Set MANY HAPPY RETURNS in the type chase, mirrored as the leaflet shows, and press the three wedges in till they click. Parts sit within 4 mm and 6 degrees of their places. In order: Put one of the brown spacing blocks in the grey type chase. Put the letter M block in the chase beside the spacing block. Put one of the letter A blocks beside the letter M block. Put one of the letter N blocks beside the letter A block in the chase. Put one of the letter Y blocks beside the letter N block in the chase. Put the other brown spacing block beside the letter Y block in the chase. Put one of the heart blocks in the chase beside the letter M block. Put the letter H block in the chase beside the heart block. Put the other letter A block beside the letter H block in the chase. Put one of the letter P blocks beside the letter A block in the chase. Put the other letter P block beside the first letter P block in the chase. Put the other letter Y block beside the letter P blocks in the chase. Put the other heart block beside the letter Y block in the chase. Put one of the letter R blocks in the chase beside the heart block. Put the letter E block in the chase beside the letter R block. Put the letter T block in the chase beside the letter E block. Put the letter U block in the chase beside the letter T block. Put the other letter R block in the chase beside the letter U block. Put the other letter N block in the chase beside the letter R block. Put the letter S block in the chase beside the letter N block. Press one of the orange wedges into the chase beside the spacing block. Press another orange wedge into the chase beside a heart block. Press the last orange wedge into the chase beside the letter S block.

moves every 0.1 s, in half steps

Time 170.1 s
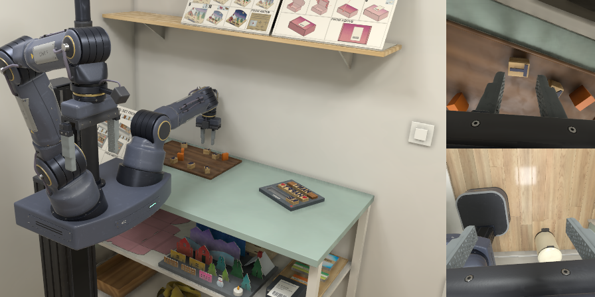C521 R436601486500600500449500414110e383562540 L491710806500600499594499467038e486635730

hold
hold
hold
hold
L500516500
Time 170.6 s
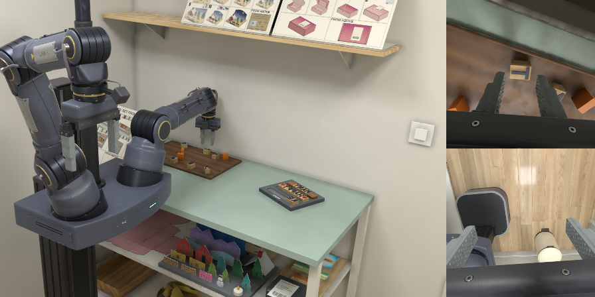C521 R436601486500600500449500414110e383562540 L491710806500600500594499467038e486635730

L500532500
L499538499
L499528499
L499518499
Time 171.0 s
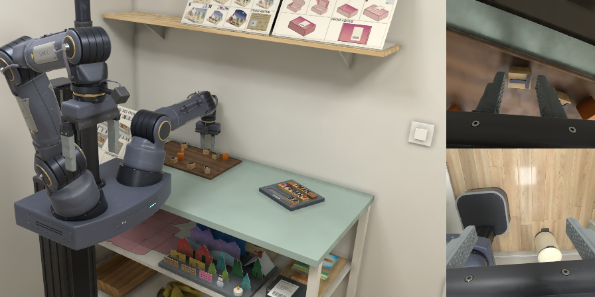C521 R436601486500600500449500414110e383562540 L491717806500600500594500467038e485639731

L497510500500500500485
hold
hold
L500498500
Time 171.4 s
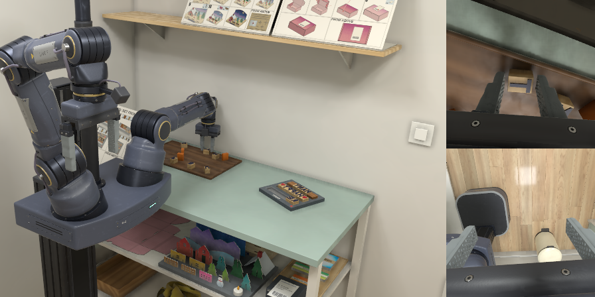C521 R436601486500600500449500414110e383562540 L491719806500600499594500467034e484641731

hold
L499498499
L499496499
L499488499500500500492
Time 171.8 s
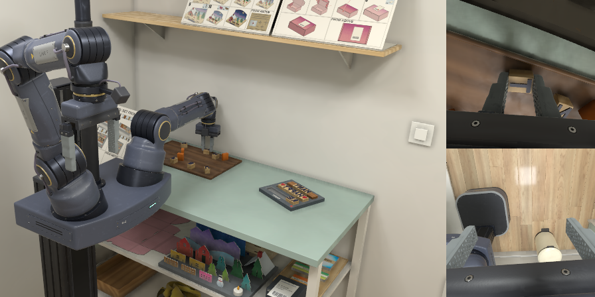C521 R436601486500600500449500414110e383562540 L491719806500600499594500467029e484641731

L499474499
L499456499
L500446497
L507448485500496500500
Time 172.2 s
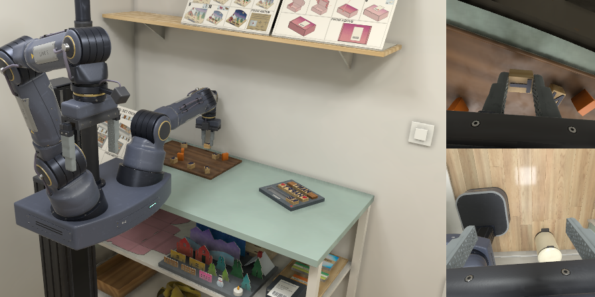C521 R436601486500600500449500414110e383562540 L491710806500600500594500467029e485636730

L520462466500492500500
L544476436500486500500e572452442
L562486406500480500500e589448420
L576492388501476501500e592446403
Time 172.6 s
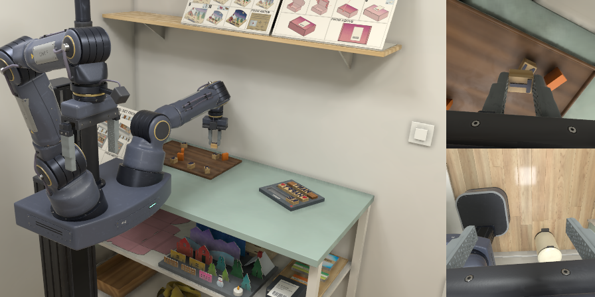C521 R436601486500600500449500414110e383562540 L501706792501600500598499478029e498626720

L577494384500474503500e577450404
L578496383499474501500e564456402
L576498385499474501500e553462405
L577498384499474499500e547468402
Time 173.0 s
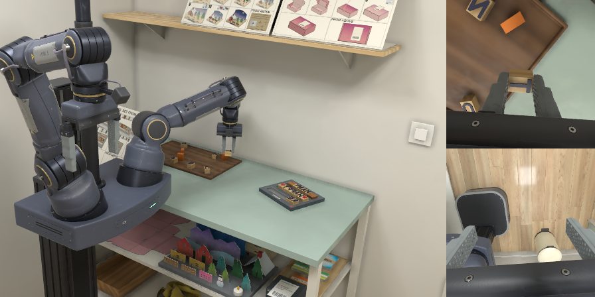C521 R436601486500600500449500414110e383563540 L517706768500600500600500496029e512616700

L578498383500474500500
L577498384500474500500
L580498384500474500500
L576498388500474500500e521490407
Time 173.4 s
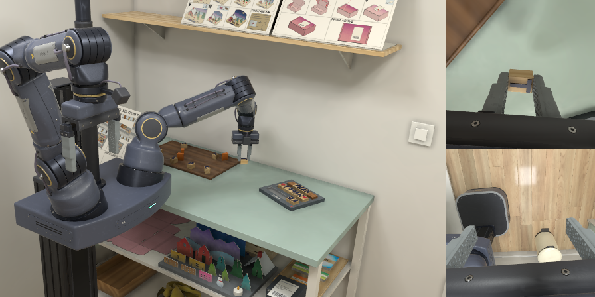C521 R436601486500600500449500414110e383562540 L534705745500600500599500515029e519610680

L577500384497474500500e519498404
L577498387499476499500
L580498384499474499500
L577498387500474500500
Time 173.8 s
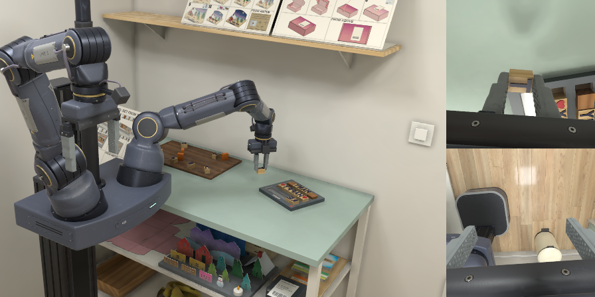C521 R436601486500600500449500414110e383562540 L550705721500600500594500533029e522610661

L577498384500474500500e503514414
L577498387500476500500e500518419
L576500388499476499500e500524428
L561508408499478499500
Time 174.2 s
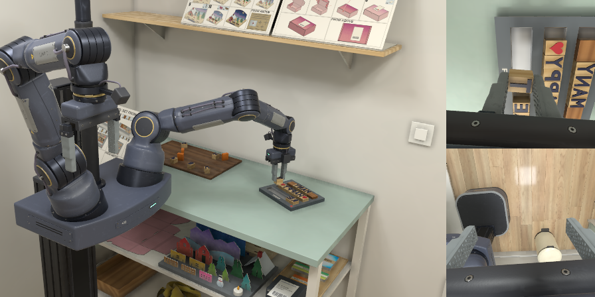C521 R436601486500600500449500414110e383562540 L566706698500600500587500549029e522613644

L548516429500484500500
L529520455500490500500
L516520476499494499500
L506514492
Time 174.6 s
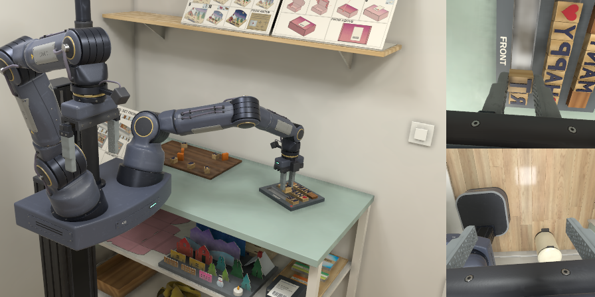C521 R436601486500600500449500414110e383562540 L572710690500600500584500555029e522617639

hold
hold
L497498500
L497500500
L497512500
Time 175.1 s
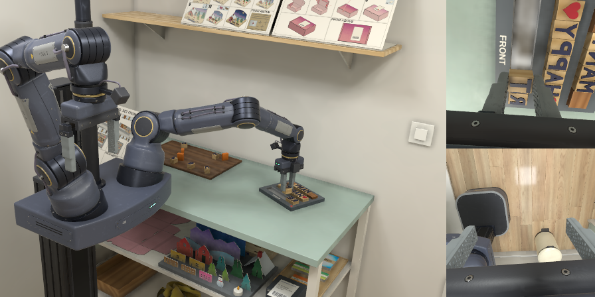C521 R436601486500600500449500414110e383562540 L572710690500600500584500555029e522618639

L499526501
L500530500
L500528500
L499520499
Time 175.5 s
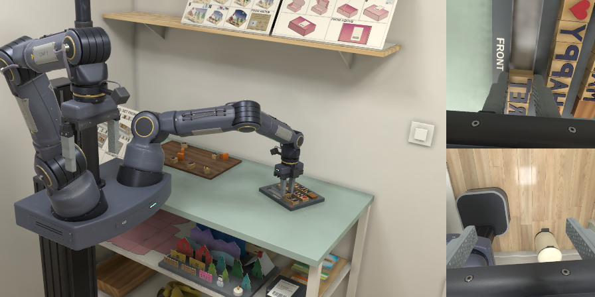C521 R436601486500600500449500414110e383562540 L572717690500600500584500555029e523621640

L499514499
L500508497
L500506497500500500510
L499502499500500500509
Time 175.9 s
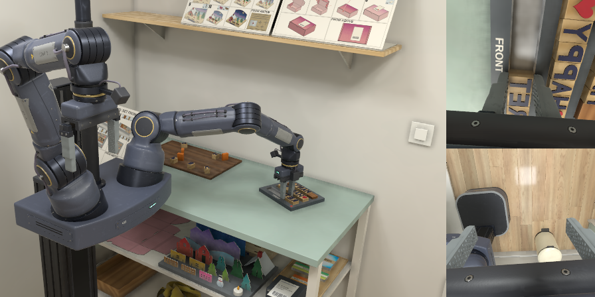C521 R436601486500600500449500414110e383562540 L572719689500600500584500555029e524623640

hold
hold
hold
L500498500
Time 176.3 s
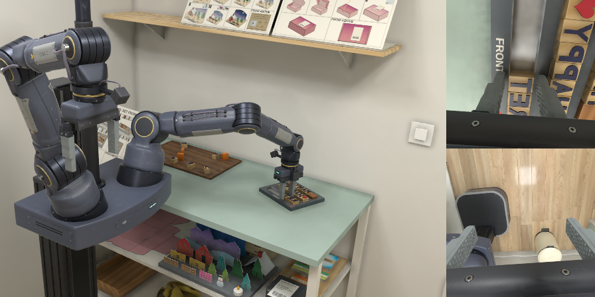C521 R436601486500600500449500414110e383562540 L572719689500600500584500555038e524623640

L500496500
L499488501
L499478501
L499464501e496488493
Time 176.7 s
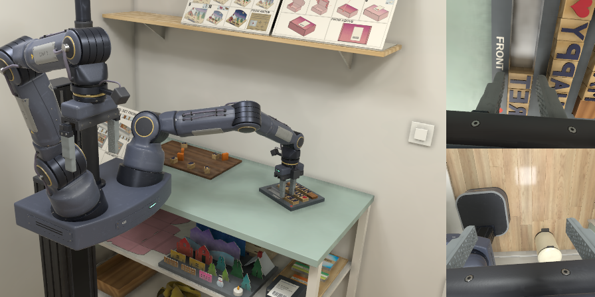C521 R436601486500600500449500414110e383562540 L572716689500600500584500555038e523622640

L496456501500502500500e493480493
L483458511500510500500e492472497
L466462525500522500500
L437474550500542500500
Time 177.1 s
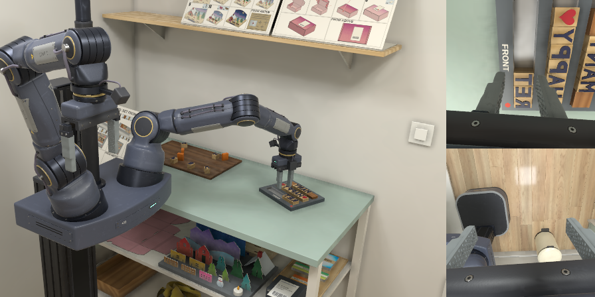C521 R436601486500600500449500414110e383562540 L568708692500600500589500545038e522616639

L411486569500562500500
L394494583500574500500e489450552
L387496587501580501500
L387498587501580501500
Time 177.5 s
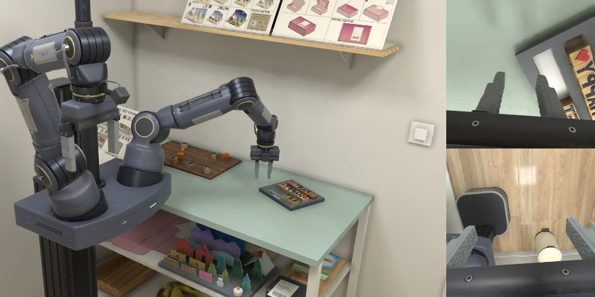C521 R436601486500600500449500414110e383562540 L547707709501600500600499495038e519605649

L387500584500578500500
L385500588500580500500e477462592
L385498588501582501500e474470591
L388498586501580501500e469474591
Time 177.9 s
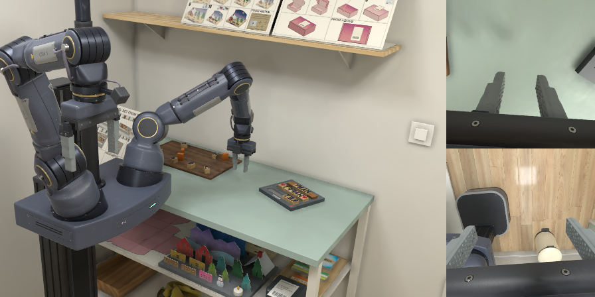C521 R436601486500600500449500414110e383562540 L524707727500600500582500443038e514596667

L384498587500580500500e460476600
L387498587500580500500
L390500584501578501500
L407504570501566501500
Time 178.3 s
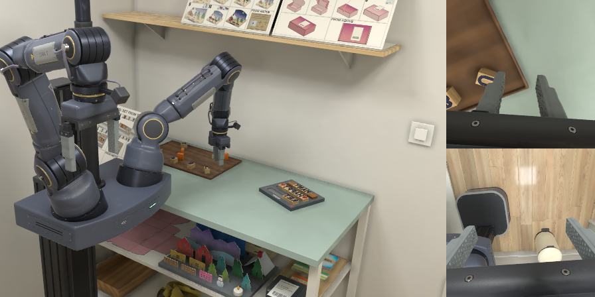C521 R436601486500600500449500414110e383563540 L501707744500600500541500409038e505592688

L428510555500552500500
L457514533500532500500
L474514519500518500500
L490510507500508500500
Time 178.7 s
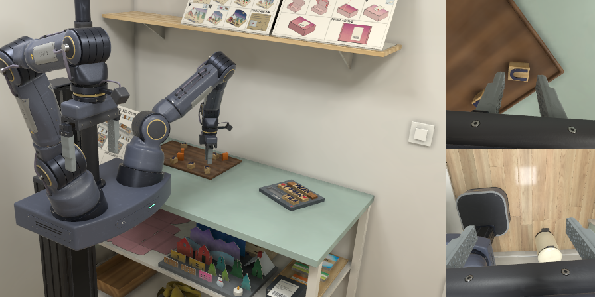C521 R436601486500600500449500414110e383563540 L494710750500600499521499402038e501594698

hold
L497500500
hold
L497500500
L497516500
L494532500e513524510
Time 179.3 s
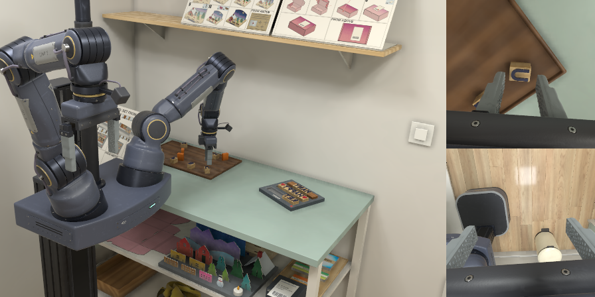C521 R436601486500600500449500414110e383563540 L493711751500600500520500402038e501595699

L494536500
L497528500
L499520499
L497510500500500500485
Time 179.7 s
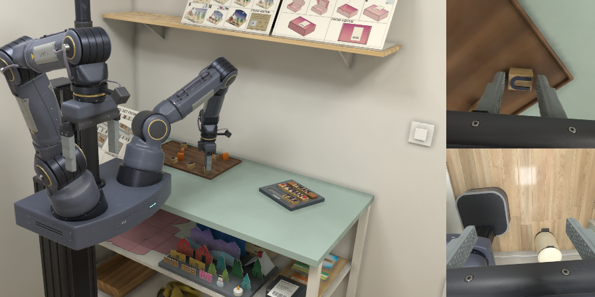C521 R436601486500600500449500414110e383562540 L493718751500600499520499402038e503600701

L500504500
L500500500
hold
hold
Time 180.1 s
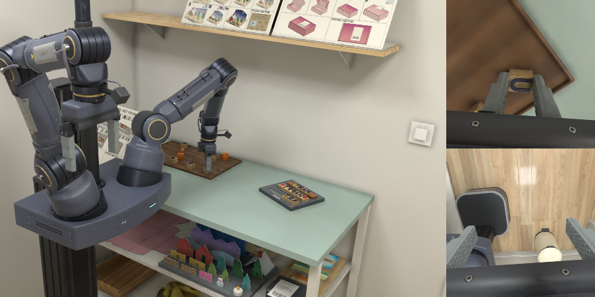C521 R436601486500600500449500414110e383562540 L493719751500600499520499402029e503600701

L497488500
L497476500501500499492
L497458500
L500448497500498500500
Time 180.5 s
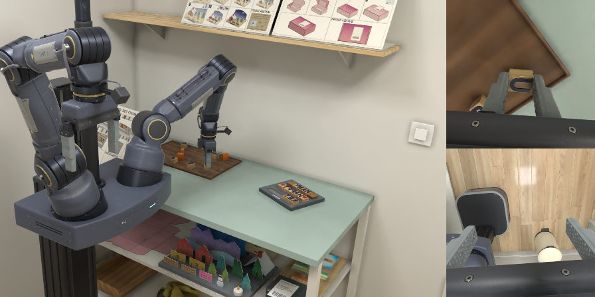C521 R436601486500600500449500414110e383562540 L493713751501600500521500402029e502597700

L513448490499490501500
L529460478499478501500
L557476456500458500500
L583486436500438500500e540498423
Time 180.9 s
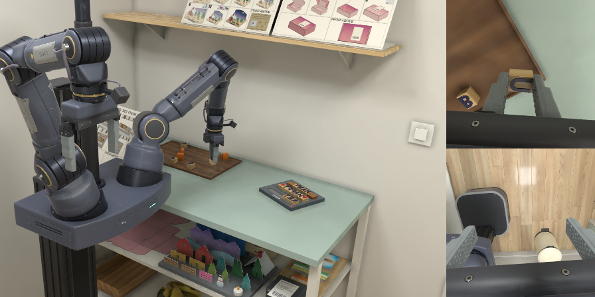C521 R436601486500600500449500414110e383562540 L501706744500600500541500409029e503591692

L600494423500426500500e550510410
L606498420500422500500e548518406
L606500423500420500500e541522407
L607500421500418500500e538530407
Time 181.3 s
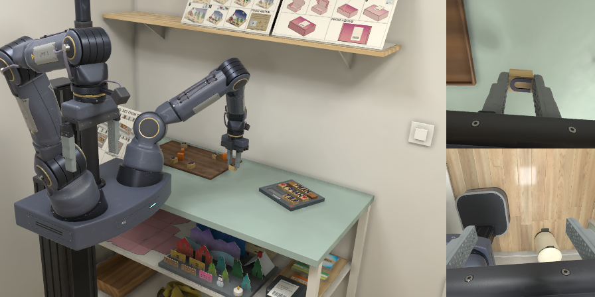C521 R436601486500600500449500414110e383562540 L523706729500600500582500443029e512594673

L607498421500418500500e533534407
L605498421499420499500e528538411
L605500421500420497500
L606500420501420499500
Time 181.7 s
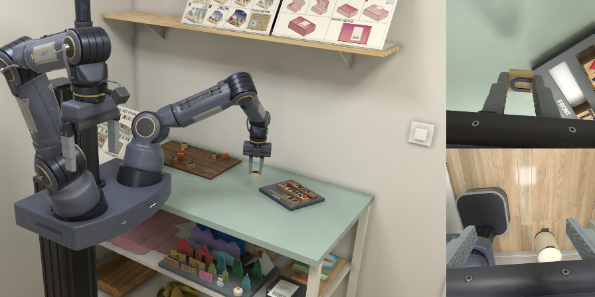C521 R436601486500600500449500414110e383562540 L545705712500600500600500496029e518602655

L605498421500420500500
L603500423499422499500e515552441
L586508436499434499500
L565516452499450499500
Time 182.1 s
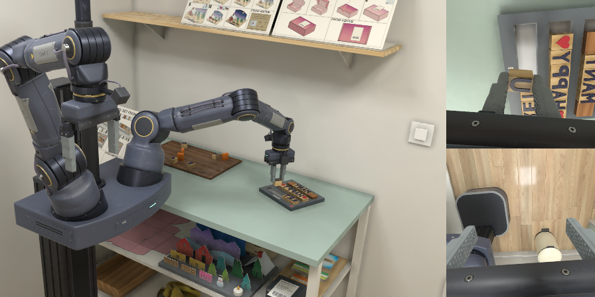C521 R436601486500600500449500414110e383562540 L564707697499600500590501544029e521612643

L539520471499466499500
L520520483499482499500
L507514496501492499500
hold
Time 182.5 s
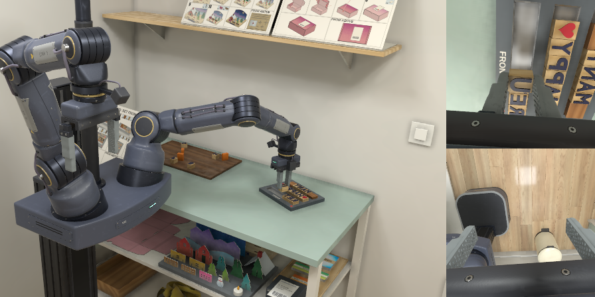C521 R436601486500600500449500414110e383562540 L569710694500600500584500555029e523617641

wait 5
L499498501
hold
hold
hold
L499512501
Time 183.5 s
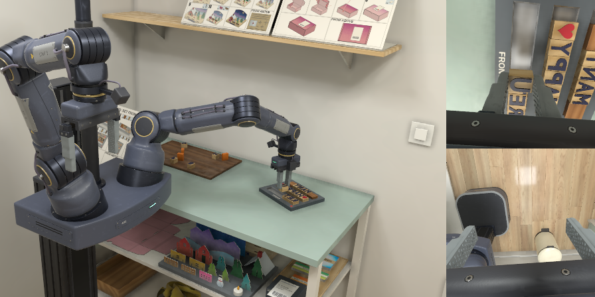C521 R436601486500600500449500414110e383562540 L569710695500600500584500555029e523617641

L499526501
L499532499
L499528499
L499520499
